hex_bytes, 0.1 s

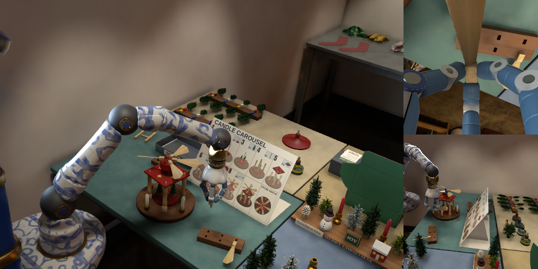R 123 1023 1272, -1 100 -4, 77 -1 -64, 11, tips 0 -14 146, 13 7 146, -10 7 145. Base. Camera 1937, 4 51 86, 100 -9 0

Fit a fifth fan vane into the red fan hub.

80A76F6F680381675DFFF800800800800800800800800800800800800
